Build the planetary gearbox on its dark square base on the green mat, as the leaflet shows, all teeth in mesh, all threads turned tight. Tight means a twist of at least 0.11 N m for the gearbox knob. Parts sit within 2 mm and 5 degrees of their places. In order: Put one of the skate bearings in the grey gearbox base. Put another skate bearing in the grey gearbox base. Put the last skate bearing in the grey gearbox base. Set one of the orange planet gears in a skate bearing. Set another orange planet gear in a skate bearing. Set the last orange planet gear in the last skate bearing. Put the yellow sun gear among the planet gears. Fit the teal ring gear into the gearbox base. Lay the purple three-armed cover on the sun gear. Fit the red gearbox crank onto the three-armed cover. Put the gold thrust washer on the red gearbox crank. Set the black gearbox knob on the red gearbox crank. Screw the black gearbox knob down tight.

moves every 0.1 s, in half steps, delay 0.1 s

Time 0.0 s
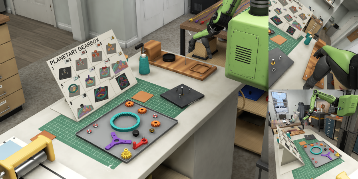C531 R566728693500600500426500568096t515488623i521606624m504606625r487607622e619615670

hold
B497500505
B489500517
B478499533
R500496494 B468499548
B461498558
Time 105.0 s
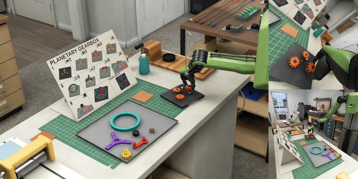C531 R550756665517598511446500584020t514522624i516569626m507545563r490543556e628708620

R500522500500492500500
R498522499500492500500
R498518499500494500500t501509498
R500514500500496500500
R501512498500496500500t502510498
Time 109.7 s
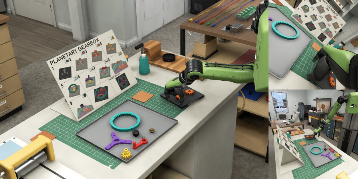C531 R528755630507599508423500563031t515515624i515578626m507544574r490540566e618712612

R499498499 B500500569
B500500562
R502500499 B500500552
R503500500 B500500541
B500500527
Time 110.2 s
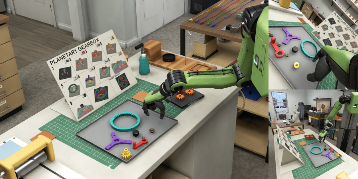C531 R506755605505599510409500543031t515515624i515578626m507544574r490540566e598712609

R501500502 B500500512
R501500502
hold
hold
hold
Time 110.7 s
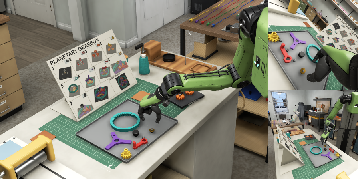C531 R502755599504599510407500538031t515515624i515578626m507544574r490540566e594712608

hold
R492484486498500501500t500508500i499492500
R483470471497500502500t500503500i500497500
R466474446494490501500t501509499i501491499m500500498r500500498
R450486423494480501500t500504500i500494500m499500500r499500500
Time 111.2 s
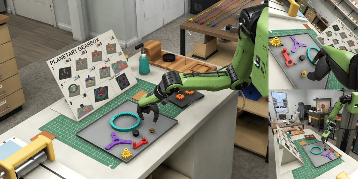C531 R500751595503600508407500537024t515520625i515574626m507544574r490540566e592713606

R444494412492474502500t500504500r500500501
R446500411492474502500t499500500i499500500m500500501r500500501
R446500411492476502500t500507499i501492498m500500499r500500499
R447500413492478502500t500502500i500499500m500500501r500500499
R454502425494480501500t501505499i501494499m500500499
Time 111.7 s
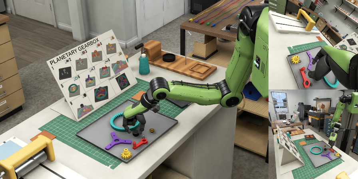C531 R485750571500600502401500515013t515527624i516565625m506543573r490540565e580719586

R465506440498482501500t500498501i499503501m500500501r500500501
R476512459500486500500
R486516476500492500500
R496512489498496501500
hold
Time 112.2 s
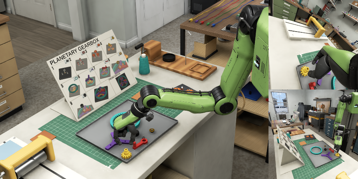C531 R477753559500600500400500502015t515526625i515567626m506543574r490540566e572719574

hold
R500498500500500500500
R499502498
R498514497500498500500
R500528496
R501532497500498500500
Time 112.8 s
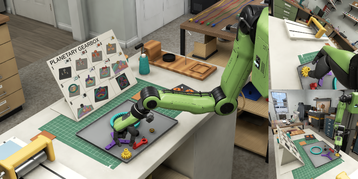C531 R477754559500600500400500501015t515526625i515567626m506543574r490540566e572719573

R501530497
R500524500
R500518500
hold
hold
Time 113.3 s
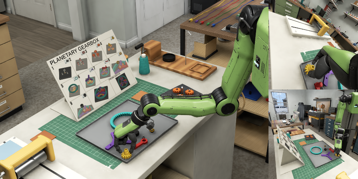C531 R477762558500600500400500500015t515526625i515567626m506543574r490540566e573719573

hold
Rt500507500i500494500
hold
Rt500507500i501493500
Rt500506500i501493500
Rt500505498i501494498
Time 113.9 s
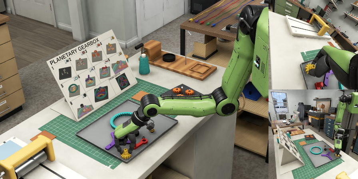C531 R477762558500600500400500500007t515531625i515563626m506543574r490540566e573719573

Rt501512496i502488496m500500497r500500497
R500502500t502518493i503483493
Rt502519494m500500497r500500497
Ri503482494m500500497r500500497
Rm500500497
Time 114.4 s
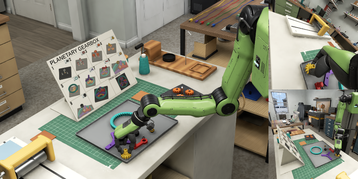C531 R477762558500600500400500500005t515533624i516561626m506544571r490540563e573719573

Rm500500497r500500497
Ri502482493m500500497r500501497
hold
R500494500m500500497r500501497
R500484500
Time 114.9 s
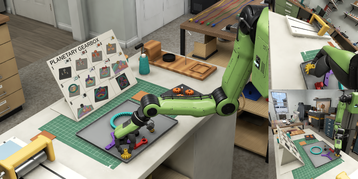C531 R477762558500600500400500500005t515532625i517560626m506544567r490541559e573719573

R501474502t503518494m500500497r500501498
R501464506500502500500
R504460519500508500500
R510460536500516500500m500501499r500501499
R515468554500522500500
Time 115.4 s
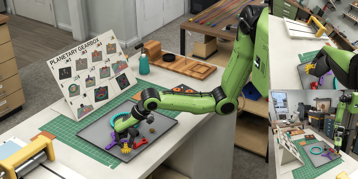C531 R477754560500600500400500503005t516532625i517560626m506544563r490542556e573719574

R518478571500526500500
R519488577500530500500
R520496578500532500500
R520500578502530499500
R518504575502530499500
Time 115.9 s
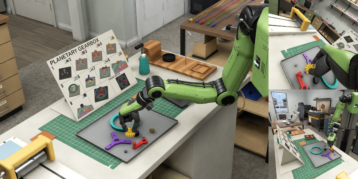C531 R482749579499600499404500528006t516532625i517560626m506545563r490543555e576718589

R517510564500526500500
R513518550500520500500
R509516534502512499500
hold
hold
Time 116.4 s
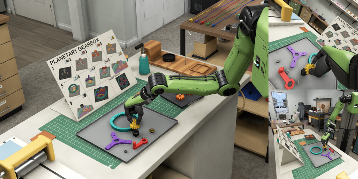C531 R486752594500600500412500548006t516532625i517560626m506545563r490543555e580715599

R500500500
hold
B500500497
B500500485
B500500469
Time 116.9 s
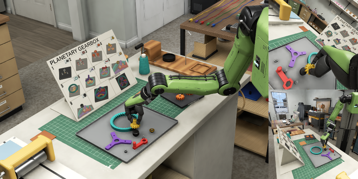C531 R487753595500600500412500548006t516532625i517560626m506545563r490543555e580715600

Rt503519494 B500500454
R504500502 B500500443
B500500435
B500500431
R500498500 B500500432
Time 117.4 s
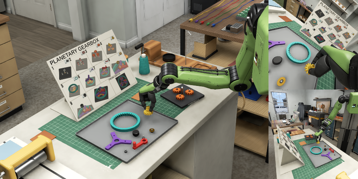C531 R503753621500600500424500565005t517532625i517560626m506545563r490543555e594714606

B500500436
B500500445
R498500499 B500500457
B500500472
B500500488
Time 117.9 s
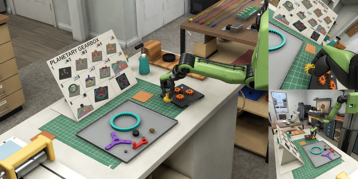C531 R525753643500600500439500579005t517532625i517560626m506545563r490543555e612714610

R497498498
hold
hold
hold
hold
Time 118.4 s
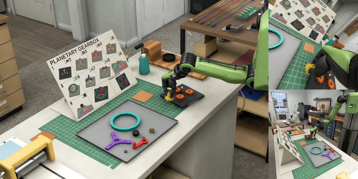C531 R526752644500600500440500580005t517532625i517560626m506545563r490543555e613715610

R502482501500504500500
R505464506500512500500
R517462522500520500500
R527472534500528500500
R534480541500532500500
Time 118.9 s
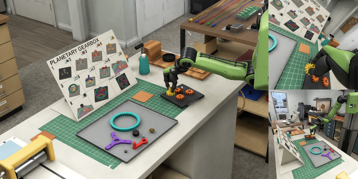C531 R528746647500600500449500586005t517532625i517560626m506545563r490543555e613713613

R538488544500534500500
R538494544500534500500
R536500543501534498500
R533502540501532498500
R529506535500528500500
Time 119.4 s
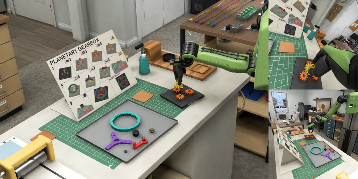C531 R538744658500600500479500598005t517532625i517560626m506545563r490543555e616708621

R522510525500518500500
R512514514500508500500
R505508506
hold
R502500501
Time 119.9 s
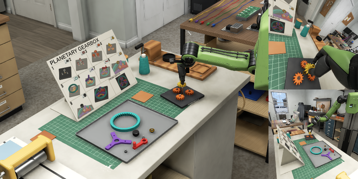C531 R542747663500600500491500600005t517532625i517560626m506545563r490543555e617707623

hold
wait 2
R500504500500496497500
R502510501501494496500
R502516501501492498500
R500520500500490500500
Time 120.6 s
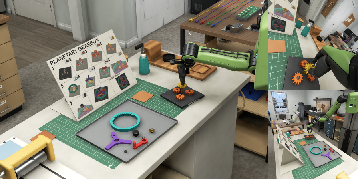C531 R542748664502600500487500599005t517532625i517560626m506545563r490543555e618707623

R500522500500488497500
R500522500502482494500
R498524499503476492500
R497524500503474492500
R499524502502480494500
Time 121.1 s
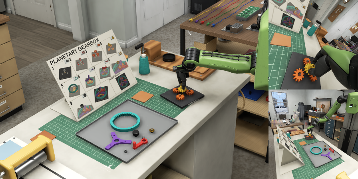C531 R542754664506600502471500596006t517532625i517560626m506545563r490543555e619708621

R500522500502486497500
R500518500501492498500
R500516500500496500500i502484494
R502516501
Rt500519494i502482494
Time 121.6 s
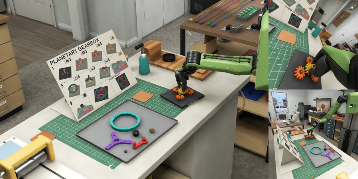C531 R542757663508600504461499592005t516532625i516561626m506545563r490543555e620708620

R502516504498500499500
hold
R504514505
R504506505498504499500
R504498505498506499500
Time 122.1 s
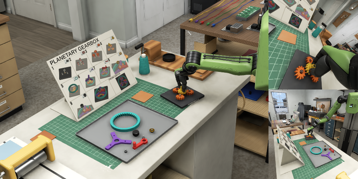C531 R542757663508600504461499592005t515533624i515561626m506545563r490543555e620708620

R502494504500506500500
R503490502500506500500
hold
hold
hold
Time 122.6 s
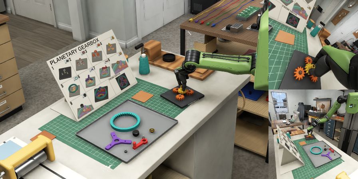C531 R542756663508600503465500594006t516532625i515560626m506545563r490543555e620708621

R500500503502494497500
R500504503503488495500
R500510503502490497500
R502516501501494498500
R502516501500496500500
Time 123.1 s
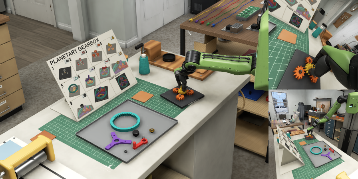C531 R542757663510599505459500591006t516532625i516560626m506545563r490543555e620708620

R500512503500496500500
hold
R502502501
hold
hold
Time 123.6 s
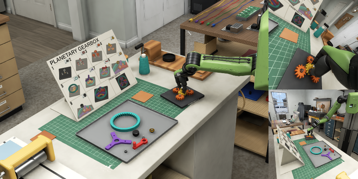C531 R542759663510599505456500590006t516532625i516560626m506545563r490543555e620709620

Rt500515495i502488495
Rt500505499i501496499
Rt500499500i500501500
Rt500498500i500502500
Rt500497500i499503500
Rt500496500i499504500
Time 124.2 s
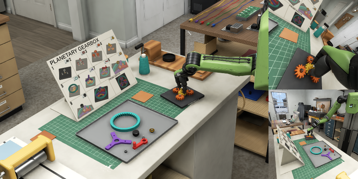C531 R542759664510599505456500590009t516529625i516562626m506545563r490543555e620709620

R500500500t499496500i499505500m500499505r500498504
Rt499498499m500499504r500497506
Rt499500499m500499508r500498508
hold
Ri500499500r500500504
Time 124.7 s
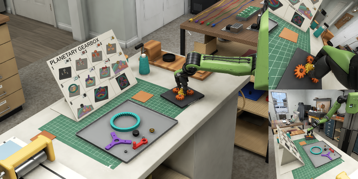C531 R542759664510599505457500590015t515526624i515568626m507543569r490540562e621709620

Rt500501500m500500502
Rm500500502r500500502
Rm500500502
Rm500500502
R500498500m500501502
R500492500500502500500
R500484500500506500500
R498472499500510500500
